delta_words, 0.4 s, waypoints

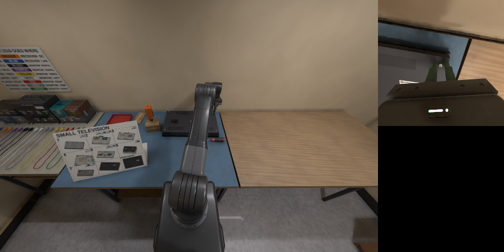R 210 690 872, 0 100 0, 97 0 25, 18. Base. Head 0 45. Camera 757, 0 71 71, 100 0 0

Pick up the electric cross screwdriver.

R left 32 up 58 near 9 ccw 6 open 40 B500500500
